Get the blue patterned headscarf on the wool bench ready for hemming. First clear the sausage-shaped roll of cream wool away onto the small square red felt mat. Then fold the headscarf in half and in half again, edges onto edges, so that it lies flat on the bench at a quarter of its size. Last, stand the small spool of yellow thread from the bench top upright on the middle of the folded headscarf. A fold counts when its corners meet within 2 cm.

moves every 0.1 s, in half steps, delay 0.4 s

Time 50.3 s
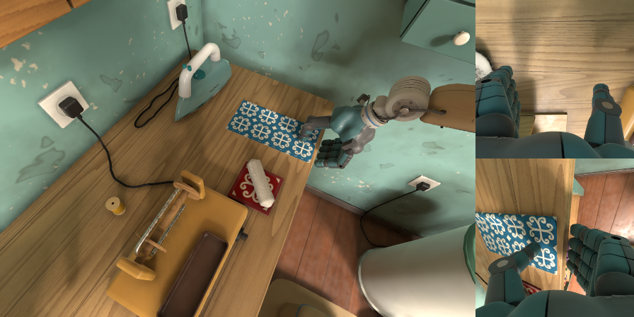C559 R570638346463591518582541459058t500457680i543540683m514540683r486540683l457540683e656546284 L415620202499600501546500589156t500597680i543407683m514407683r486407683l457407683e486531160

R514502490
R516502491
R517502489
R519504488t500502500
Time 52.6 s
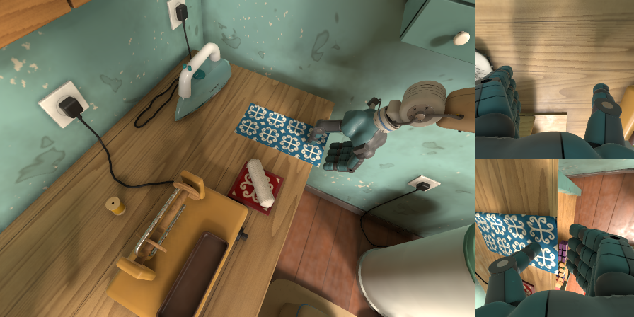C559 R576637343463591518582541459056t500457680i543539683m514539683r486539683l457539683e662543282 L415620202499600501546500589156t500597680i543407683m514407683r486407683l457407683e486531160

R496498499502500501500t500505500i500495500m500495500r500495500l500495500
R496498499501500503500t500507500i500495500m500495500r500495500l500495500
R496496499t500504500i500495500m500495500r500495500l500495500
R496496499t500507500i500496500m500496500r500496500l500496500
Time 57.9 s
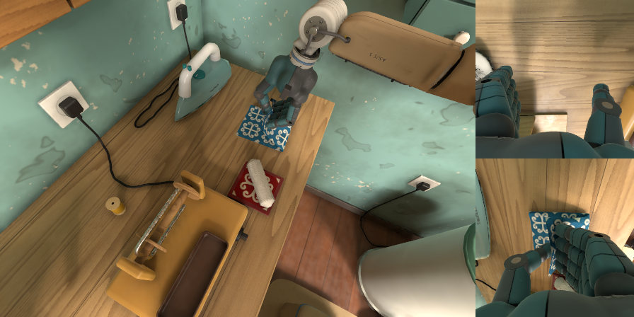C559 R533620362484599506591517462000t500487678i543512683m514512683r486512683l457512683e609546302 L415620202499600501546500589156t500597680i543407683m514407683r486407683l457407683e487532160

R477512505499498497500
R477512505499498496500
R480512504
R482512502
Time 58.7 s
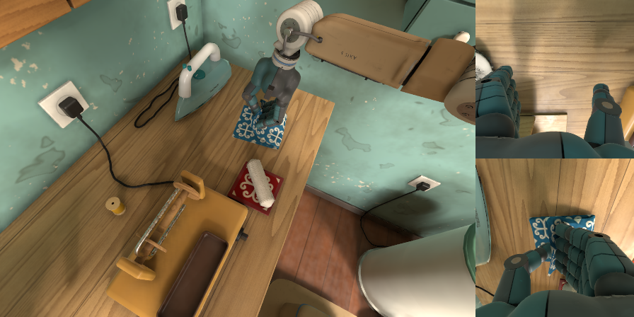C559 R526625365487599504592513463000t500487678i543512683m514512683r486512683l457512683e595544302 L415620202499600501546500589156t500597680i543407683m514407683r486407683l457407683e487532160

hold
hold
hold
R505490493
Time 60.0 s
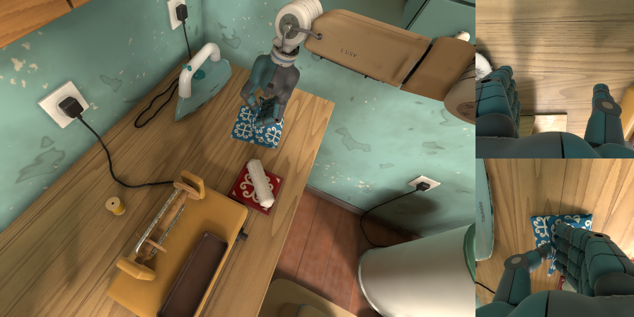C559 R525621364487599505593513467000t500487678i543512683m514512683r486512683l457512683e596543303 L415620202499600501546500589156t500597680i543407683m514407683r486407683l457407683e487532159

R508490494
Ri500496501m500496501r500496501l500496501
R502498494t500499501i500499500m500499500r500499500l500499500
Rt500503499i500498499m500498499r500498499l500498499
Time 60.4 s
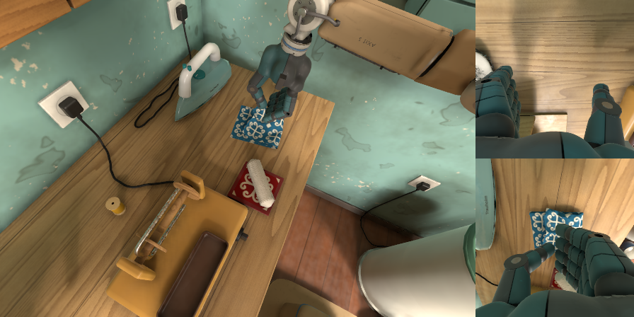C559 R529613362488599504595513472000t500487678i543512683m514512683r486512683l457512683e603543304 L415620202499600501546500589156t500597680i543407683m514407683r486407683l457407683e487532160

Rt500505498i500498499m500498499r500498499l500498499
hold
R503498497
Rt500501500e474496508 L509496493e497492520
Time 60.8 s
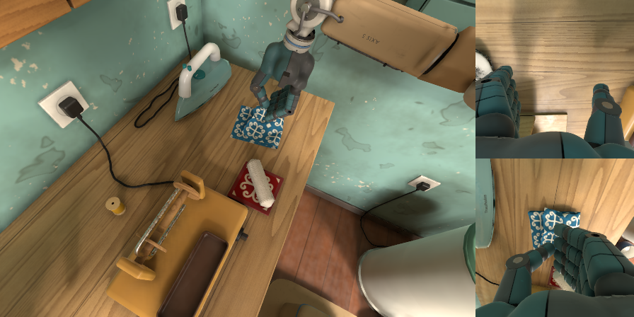C559 R530612362488599503596512473000t500487680i543508684m514508684r486508684l457508684e604543305 L415620202499600501546500589156t500597680i543407683m514407683r486407683l457407683e487532160

Le499500516
Re476504509 L509498493502500501500e496502518
R501496496502500501500e475504510 Le493500519
Re477508511 L506498494e493506521
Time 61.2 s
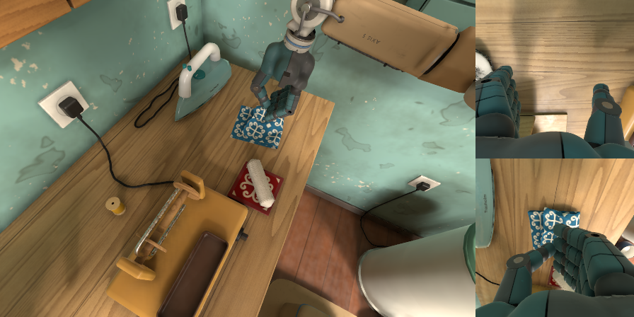C559 R530612362488599503596512473000t500489679i543507683m514507683r486507683l457507683e604543305 L415620202499600501546500589156t500597680i543407683m514407683r486407683l457407683e487532160

Re478512514 Le492510523
R503496499e478514516 L503498497e490512522
Re478516516 Le490514522
Re478518516 L503500497500500500500e490516522
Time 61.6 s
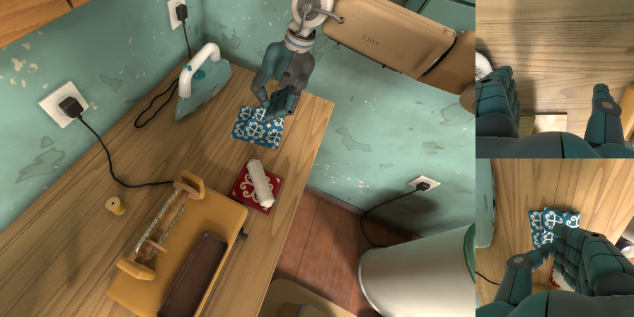C559 R530612362488599503596512473000t500488680i543507683m514507683r486507683l457507683e605545305 L415620202498600501546500589156t500597680i543407683m514407683r486407683l457407683e488539157

R501498496e478520516 Le488516521
Re478520514 Le488516521
Re478520514 Le488516523
Re478520514 Le488514523
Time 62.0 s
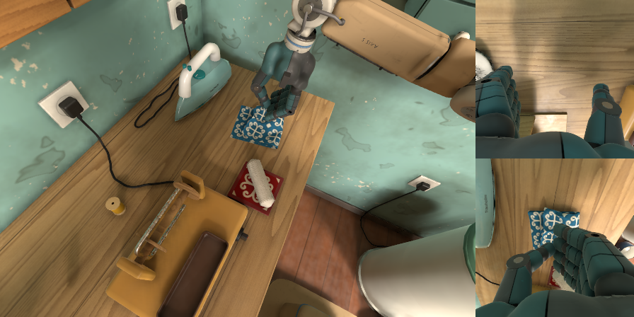C559 R530612362488599504596512473000t500488680i543507683m514507683r486507683l457507683e606550308 L415619202498600501546500589156t500597680i543407683m514407683r486407683l457407683e489547155

Re478520514 Le488514523
Re478520514 L501500496e485514525
Re478522514 L501502496e485514525
Re478522514 Le485514525
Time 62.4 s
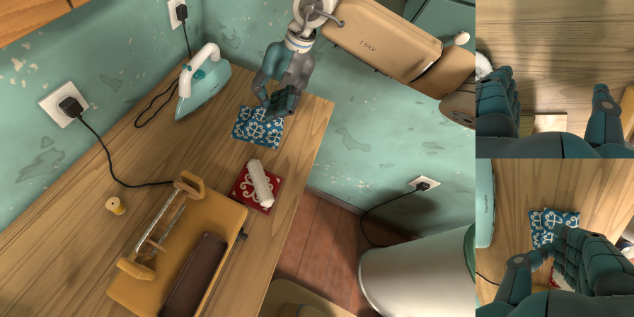C559 R530612362488599504596512473000t500488680i543507683m514507683r486507683l457507683e608556310 L415619202498600501546500589156t500597680i543407683m514407683r486407683l457407683e488556154

Re476522513 Le485514525
Re477522511 Le485514525
R501500496e477522511 Le487514525
Re478520509 Le487512525
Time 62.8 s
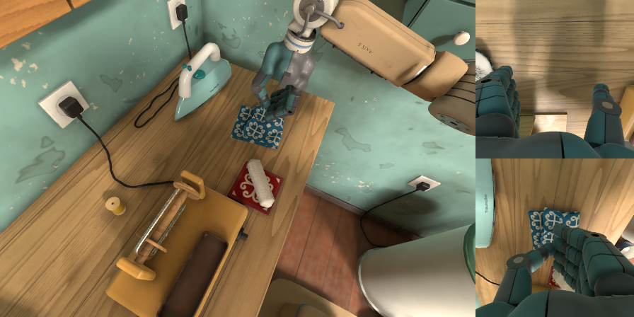C559 R530612362488599504596512473000t500488680i543507683m514507683r486507683l457507683e608561313 L415620202498600501546500589156t500597680i543407683m514407683r486407683l457407683e487564154

R503500499e478518507 L501502496e489506526
Re477514505 L501502496e489500526
Re478512503 Le491498526
R501500496
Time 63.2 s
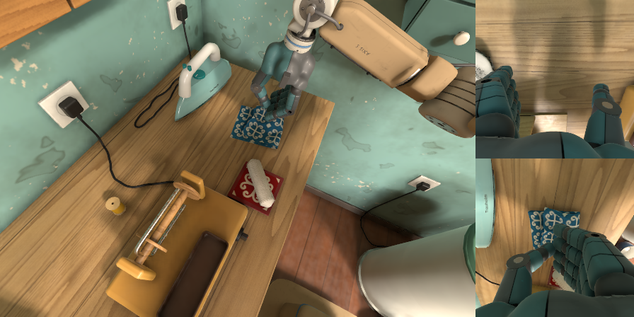C559 R530612362488599504596512473000t500488680i543507683m514507683r486507683l457507683e609565316 L415620202498600501546500589156t500597680i543407683m514407683r486407683l457407683e485572153

Re477510500 Le493492525
hold
hold
hold
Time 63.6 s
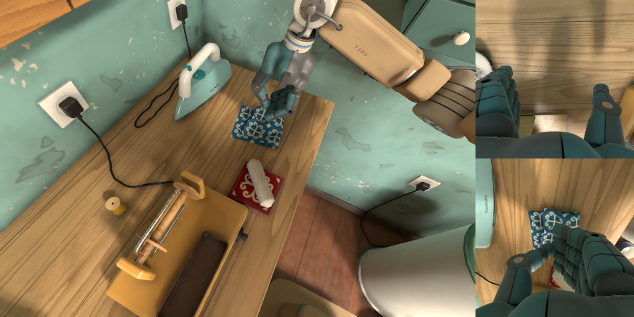C559 R530612362488599504596512473000t500488680i543507683m514507683r486507683l457507683e609568318 L415620202498600501546500589156t500597680i543407683m514407683r486407683l457407683e484576153

hold
hold
R501502498t500499500i500502500m500502500r500502500l500502500
R496504499501502498500t500488501i500513501m500510501r500510501l500513501
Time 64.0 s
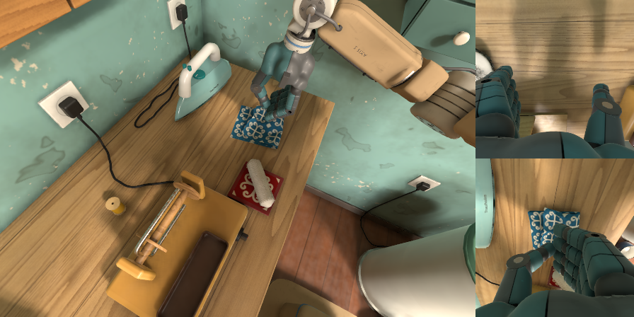C559 R530612362488599504596512473000t500488680i543507683m514507683r486507683l457507683e608569319 L415620202498600501546500589156t500597680i543407683m514407683r486407683l457407683e483577153

R492506499499504497500t500476501i500524501m500525501r500525501l500524501
R489508501499506497500t500474500i500520500m500520500r500520500l500520500
R488510504499508496500i500516499m500516499r500516499l500516499
R486510504499508496500i500510499m500510499r500510499l500510499
R486512504499506496500i500507500m500507500r500507500l500507500
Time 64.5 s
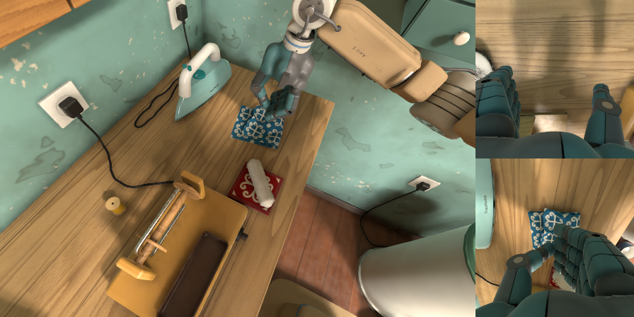C559 R530612362489599504595512473000t500487680i543510683m514510683r486510683l457510683e607569318 L415620202498600501546500589156t500597680i543407683m514407683r486407683l457407683e483577153

R487512502499506496500
R487510502499508496500
R486510504499508496500
R486512504499508496500
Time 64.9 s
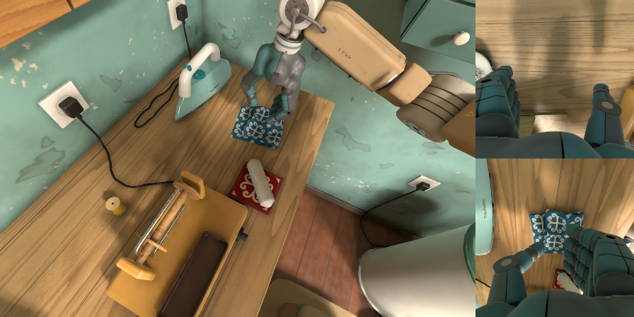C559 R527615364492600503594508468043t500464680i543533683m514533683r486533683l457533683e601571317 L415620202498600501546500589156t500597680i543407683m514407683r486407683l457407683e483577153

R487510502499508496500
R487510502499506496500
R489508502499506497500
R492506499
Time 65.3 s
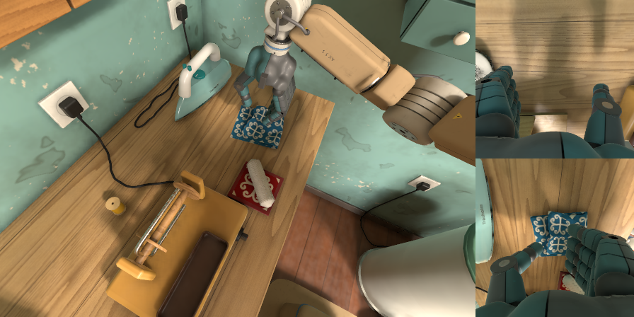C559 R524617365495600502593505463049t500461680i543536684m514536684r486536684l457536684e593571316 L415620202498600501546500589156t500597680i543407683m514407683r486407683l457407683e483577153

R496502499501504498500
hold
L501502496
R504500495
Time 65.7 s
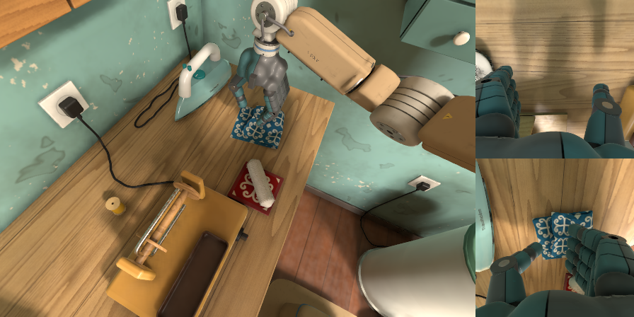C559 R520620367499600500591500458049t500461680i543536684m514536684r486536684l457536684e586570314 L415620202498600501546500589156t500597680i543407683m514407683r486407683l457407683e483577153

hold
hold
hold
R502504494500500500500t500501500i500499500m500499500r500499500l500499500
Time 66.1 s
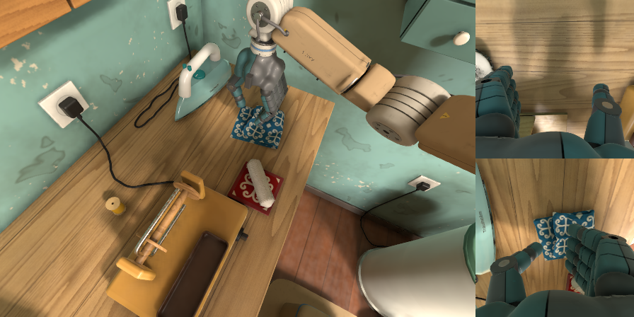C559 R519620367501600500590499457049t500461680i543536684m514536684r486536684l457536684e584570314 L415620202498600501546500589156t500597680i543407683m514407683r486407683l457407683e483577153

R504508495499500497500t500505499i500498499m500498499r500498499l500498499
R504516495498500495500t500502500i500498500m500498500r500498500l500498500
R504520495498500495500t500504500i500498500m500498500r500498500l500498500
R505524493498500495500t500510498i500496500m500496500r500496500l500496500
R505522493499500496500t500502500i500499500m500499500r500499500l500499500
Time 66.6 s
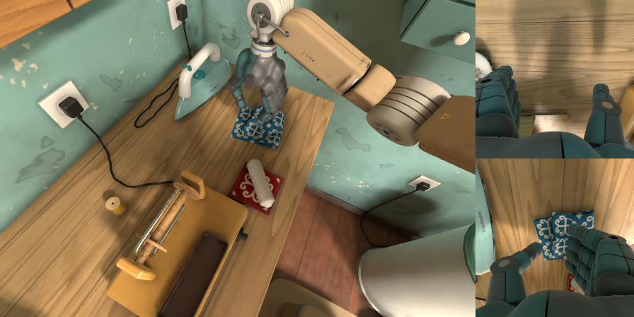C559 R520621367500600500590499457049t500461680i543536684m514536684r486536684l457536684e584570314 L415620202498600501546500589156t500597680i543407683m514407683r486407683l457407683e483577153

R504518495t500499500
R504514495501502498500t500496501
R504512495
R502510494500500500500
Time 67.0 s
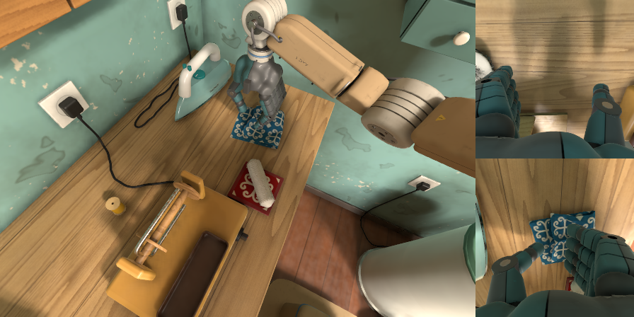C559 R520626367505600497590494457043t500465680i543533683m514533683r486533683l457533683e581570313 L415620202498600501546500589156t500597680i543407683m514407683r486407683l457407683e483577153

R504508495
R504504495
hold
hold
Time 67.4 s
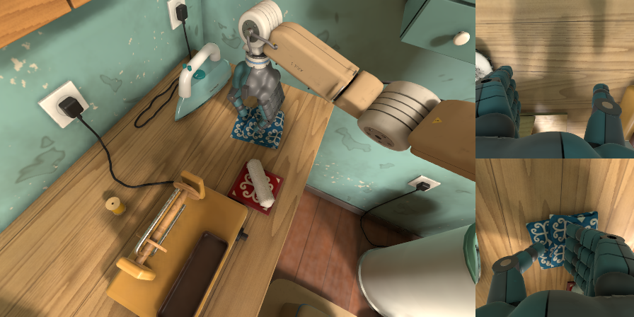C559 R520629367507600497590493457042t500465680i543533683m514533683r486533683l457533683e579571312 L415620202498600501546500589156t500597680i543407683m514407683r486407683l457407683e483577153

hold
R501500496
hold
R502500494
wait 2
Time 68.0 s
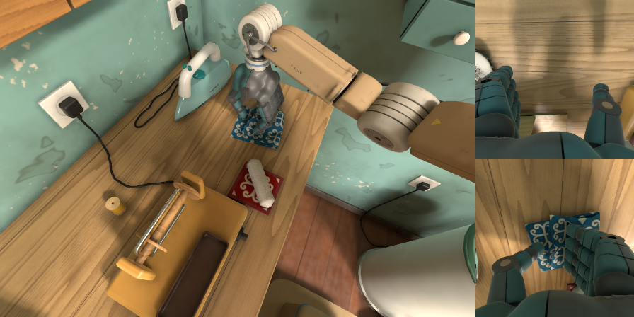C559 R520631367507600497590492457043t500464680i543533683m514533683r486533683l457533683e579572311 L415620202498600501546500589156t500597680i543407683m514407683r486407683l457407683e483577153

R504498495
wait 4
R504500495
hold
hold
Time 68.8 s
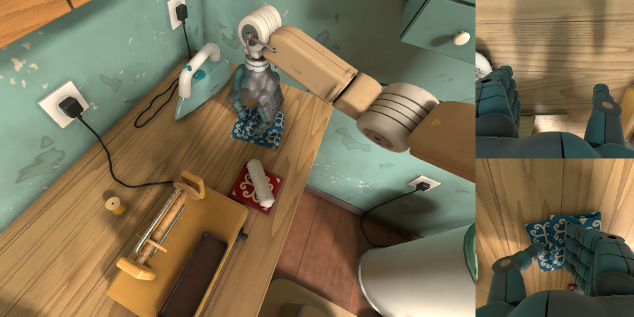C559 R520631367507600497590493457043t500464680i543533683m514533683r486533683l457533683e579572311 L415620202498600501546500589156t500597680i543407683m514407683r486407683l457407683e483577153

hold
R502500494
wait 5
R502500494500502500500
R499500496500504500500t500506499i500498500m500498500r500498500l500498500
R498500495500504500500t500512497i500495499m500495499r500495499l500495499
R498500495500504500500t500518495i500492499m500492499r500492499l500492499
R499498496500506500500t500516495i500493498m500493498r500493498l500493498
R499496496500506500500t500513497i500493499m500493499r500493499l500493499
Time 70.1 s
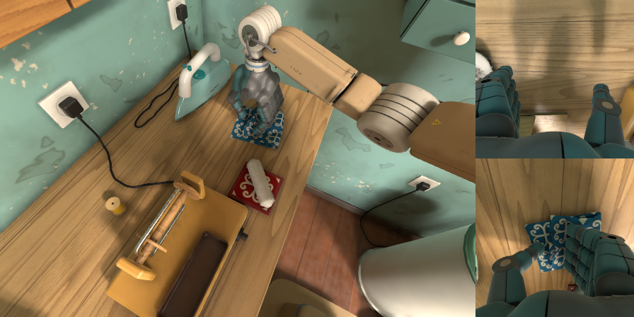C559 R520632367507600497590493456043t500464680i543533683m514533683r486533683l457533683e579572311 L415620202498600501546500589156t500597680i543407683m514407683r486407683l457407683e483577153

R499496496500504500500t500509498i500494499m500494499r500494499l500494499
R499498496502504501500t500490505i500502502m500502502r500502502l500502502
R501498496t500493504i500503502m500503502r500503502l500503502
Rt500499502i500501501m500501501r500501501l500501501
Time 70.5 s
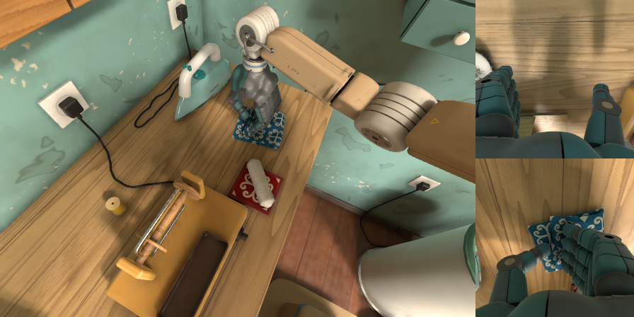C559 R519632367507600496588492454023t500477677i543527682m514527682r486527682l457527682e578571311 L415620202498600501546500589156t500597680i543407683m514407683r486407683l457407683e483577153

Rt500493502i500501500m500501500r500501500l500501500
hold
hold
Rt500495501
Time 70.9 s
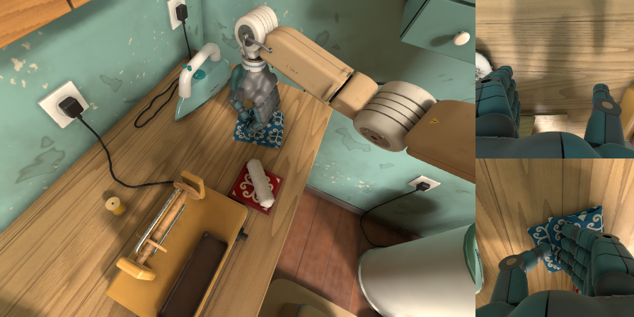C559 R519632367507600496587492451022t500478679i543525683m514525683r486525683l457525683e577571311 L415620202498600501546500589156t500597680i543407683m514407683r486407683l457407683e483577153

Rt500496501
R504498495t500496501 L503500497
hold
Rt500497501
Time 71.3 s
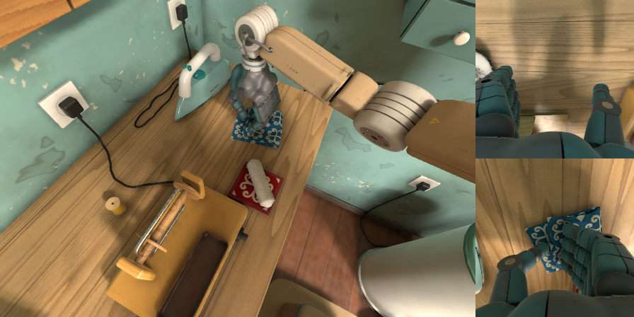C559 R519632367507600496587492451026t500474680i543525683m514525683r486525683l457525683e577571311 L415620202498600501546500589156t500597680i543407683m514407683r486407683l457407683e483577153

Rt500499501
R505498493t500501500i500501500m500501500r500501500l500501500
R507498492t500504499i500499500m500499500r500499500l500499500
R509498493501500503500t500507498i500498500m500498500r500498500l500498500
R510498491t500507498
R510498491501500503500i500498500m500498500r500498500l500498500
R507496492502500505500t500505499i500498500m500498500r500498500l500498500
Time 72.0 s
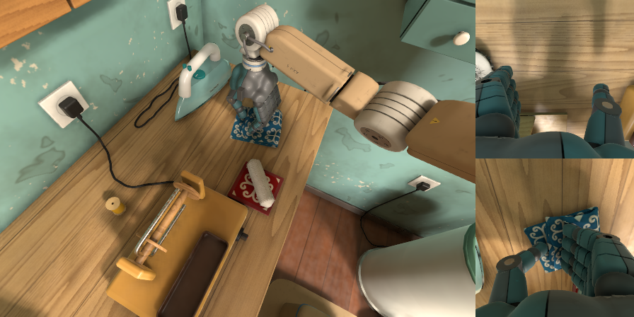C559 R519632367507600497587493451029t500471680i543526683m514526683r486526683l457526683e577571311 L415620202498600501546500589156t500597680i543407683m514407683r486407683l457407683e483577153

R506496494504498508500i500498500m500498500r500498500l500498500
R509498493505496510500i500498500m500498500r500498500l500498500
R511496493506496513500t500503500i500498500m500498500r500498500l500498500
R509496493506498513500i500498500m500498500r500498500l500498500
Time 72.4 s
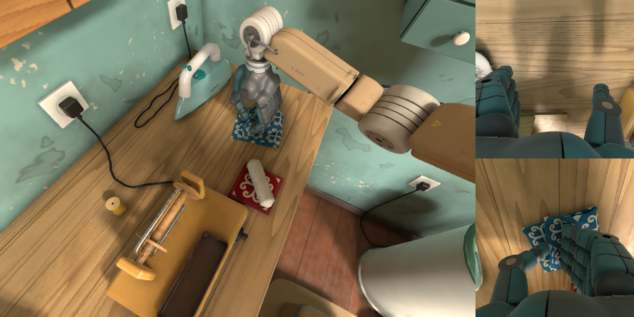C559 R520631366505600498587495452021t500477679i543524683m514524683r486524683l457524683e580573311 L415620202498600501546500589156t500597680i543407683m514407683r486407683l457407683e483577153

R507496492505498510500i500498500m500498500r500498500l500498500
R506498494504498508500t500502500i500498500m500498500r500498500l500498500
R506498494501498504500t500502500i500498500m500498500r500498500l500498500
Rt500503500i500498500m500498500r500498500l500498500
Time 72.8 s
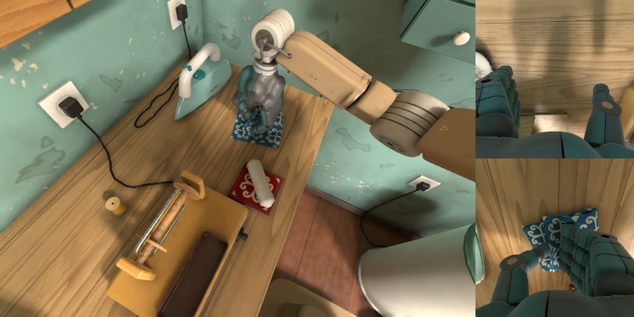C559 R521631365497600502589504454015t500480678i543521683m514521683r486521683l457521683e589576312 L415620202498600501546500589156t500597680i543407683m514407683r486407683l457407683e483577153

Ri500498500m500498500r500498500l500498500
Ri500498500m500498500r500498500l500498500
Rt500502500i500498500m500498500r500498500l500498500
Rt500502500i500498500m500498500r500498500l500498500
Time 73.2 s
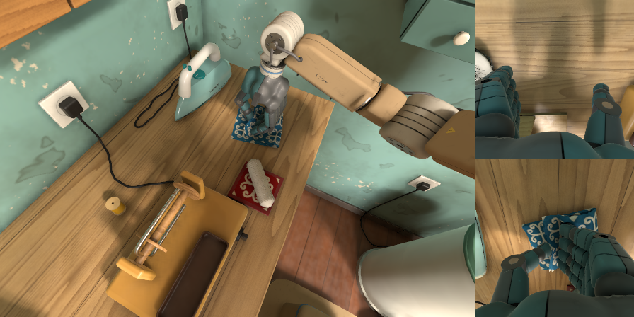C559 R522631365492600504589509456011t500482678i543519683m514519683r486519683l457519683e595578312 L415620202498600501546500589156t500597680i543407683m514407683r486407683l457407683e483577153

Rt500503500
Rt500506498i500496499m500496499r500496499l500496499
R501498498t500507497i500496499m500496499r500496499l500496499
Rt500507497i500496499m500496499r500496499l500496499
hold
Ri500498500m500498500r500498500l500498500
Rt500503500i500498500m500498500r500498500l500498500
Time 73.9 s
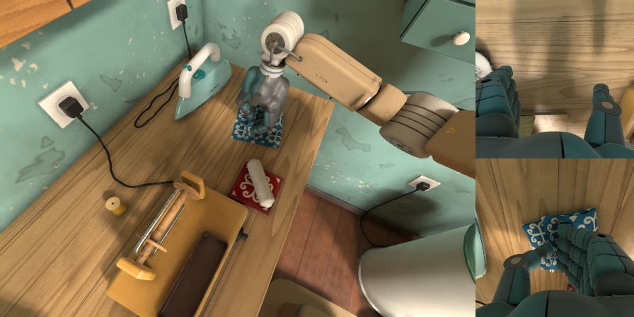C559 R522631365492600504589508456004t500486678i543516683m514516683r486516683l457516683e595577312 L415620202498600501546500589156t500597680i543407683m514407683r486407683l457407683e483577153

hold
hold
Rt500504499i500497499m500497499r500497499l500497499
hold
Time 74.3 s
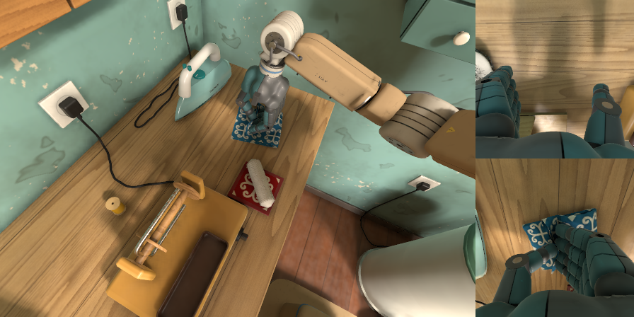C559 R522631365492600504589508456000t500492676i543512682m514512682r486512682l457512682e595577312 L415620202498600501546500589156t500597680i543407683m514407683r486407683l457407683e483577153

R504494495t500503499
R504490495500498500500t500502500i500498500m500498500r500498500l500498500
R506482494500496500500t500501500
R507472492500494500500
R511466493500492500500
R511464491500490500500t500501500
R514462490500490500500
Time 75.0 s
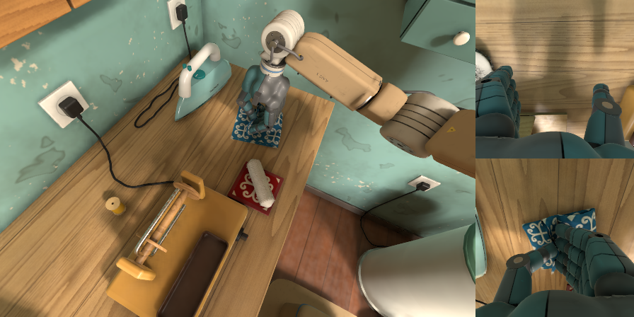C559 R522630365492600504589508456000t500492677i543512682m514512682r486512682l457512682e595577312 L415620202498600501546500589156t500597680i543407683m514407683r486407683l457407683e483577153

R516462491500490500500
R516464491500492500500
R518466489500492500500
R520468490500492500500
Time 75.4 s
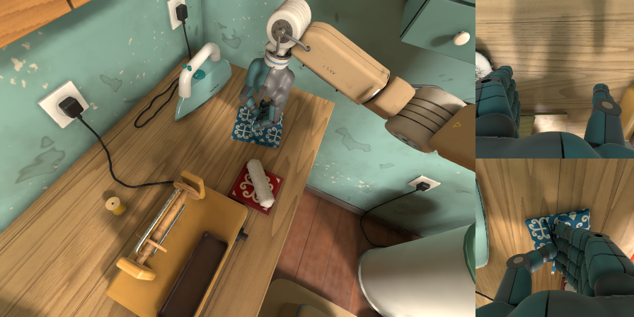C559 R524623364492600503592508462000t500491677i543511683m514511683r486511683l457511683e598575314 L415620202498600501546500589156t500597680i543407683m514407683r486407683l457407683e483577153

R520470490498494499500
R518472491498496499500
R515476493500496500500
R515480494501496498500
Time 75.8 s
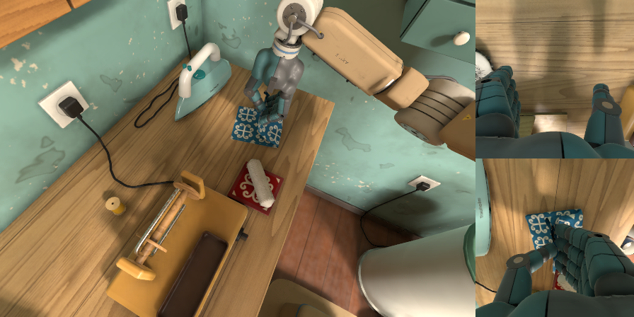C559 R527615362492600503594508468000t500491677i543511683m514511683r486511683l457511683e602571317 L415620202498600501546500589156t500597680i543407683m514407683r486407683l457407683e483577153

R513480494
R511482493498498499500
R510484495500498500500
R510488495500498500500
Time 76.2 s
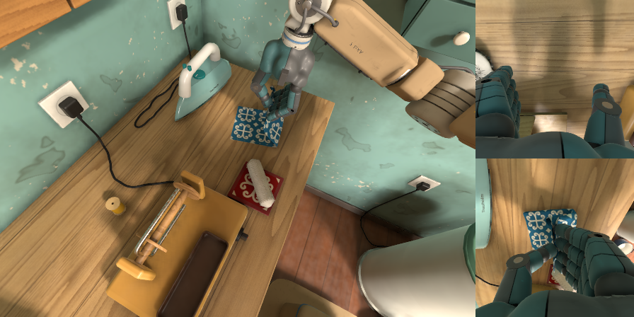C559 R531609361492600502596508472000t500491677i543511683m514511683r486511683l457511683e606568319 L415620202498600501546500589156t500597680i543407683m514407683r486407683l457407683e483577153

R508492496500498500500
R506494496
hold
R501498496
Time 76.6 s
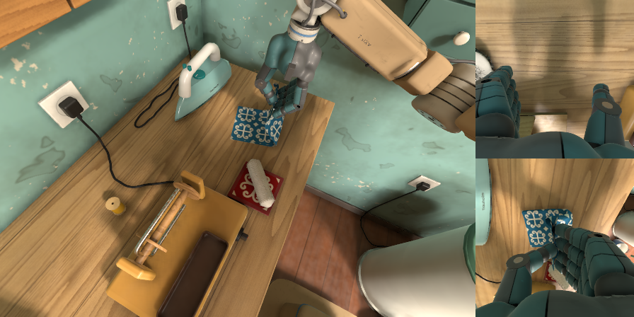C559 R533606360493600502596507474000t500491677i543511683m514511683r486511683l457511683e608566320 L415620202498600501546500589156t500597680i543407683m514407683r486407683l457407683e483577153

hold
hold
R499506496501498503500
R495514496501496504500
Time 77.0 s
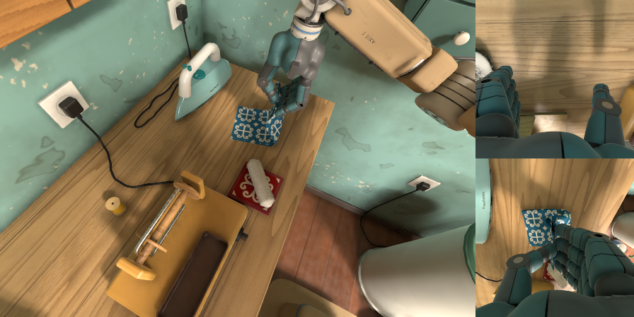C559 R534605360493600502597507475000t500491677i543511683m514511683r486511683l457511683e609565320 L415620202498600501546500589156t500597680i543407683m514407683r486407683l457407683e483577153

R495524496501496503500
R498530495502496501500
R498532495500496500500
R496528494499496502500
R495520496
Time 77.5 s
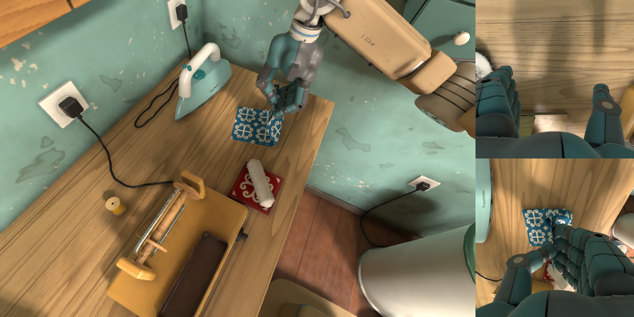C559 R533606360492600502597508477000t500491677i543511683m514511683r486511683l457511683e609566320 L415620202498600501546500589156t500597680i543407683m514407683r486407683l457407683e483577153

R490514499502498501500
R452510505
R416508509500498500500
R424508505
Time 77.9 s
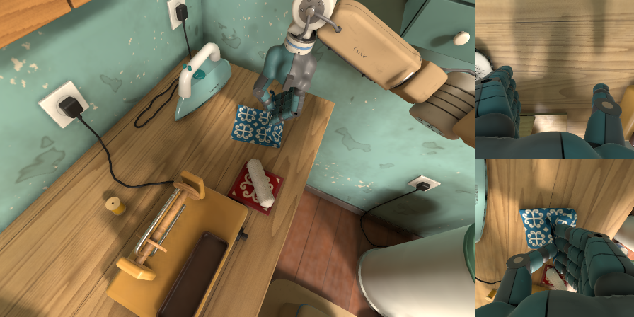C559 R532613360492600501598508480000t500491677i543511683m514511683r486511683l457511683e608570318 L415620202498600501546500589156t500597680i543407683m514407683r486407683l457407683e483577153

R458506500 L501502496
R488502498
hold
R501498496 L503500497
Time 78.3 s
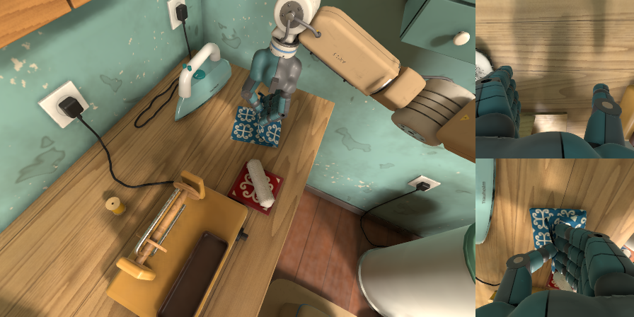C559 R525616361491600501598509481000t500491677i543511683m514511683r486511683l457511683e596572316 L416620201498600501546500589156t500597680i543407683m514407683r486407683l457407683e483577153

L501502498
hold
hold
hold
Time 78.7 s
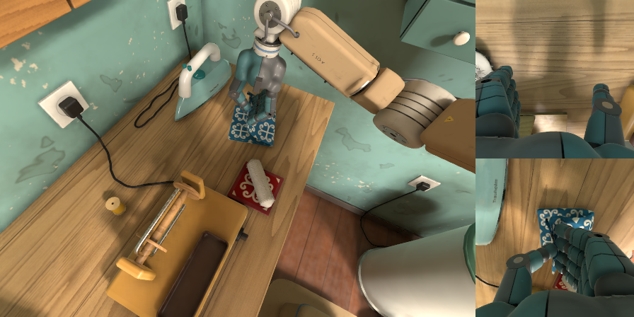C559 R517617362492600501598508482000t500491677i543511683m514511683r486511683l457511683e589572314 L416620201498600501546500589156t500597680i543407683m514407683r486407683l457407683e483577153

hold
hold
hold
R503498497
hold
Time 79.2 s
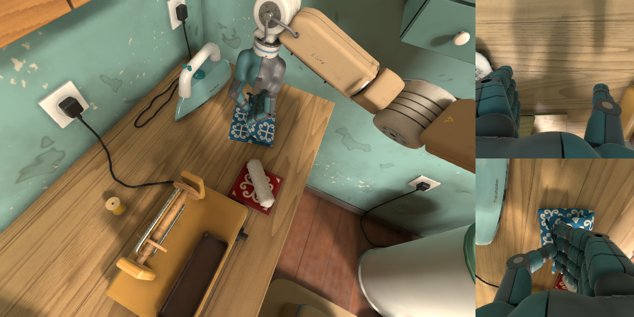C559 R516617362492600501598508482000t500491677i543511683m514511683r486511683l457511683e589572314 L415620202498600501546500589156t500597680i543407683m514407683r486407683l457407683e483577153

R504498495
hold
R489520501
R468556508
R463564508 L501502496
R480536502502500501500
hold
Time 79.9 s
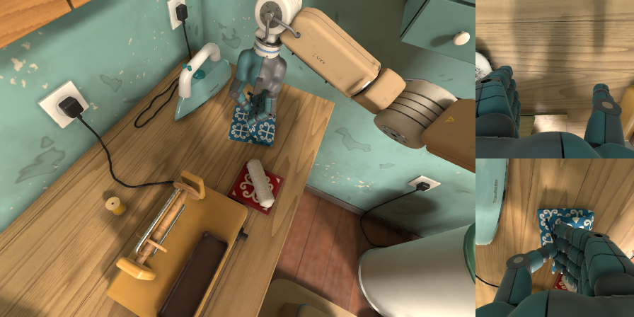C559 R516617362492600501598508482000t500491677i543511683m514511683r486511683l457511683e589572314 L415620202498600501546500589156t500597680i543407683m514407683r486407683l457407683e483577153

R504498495
hold
hold
hold
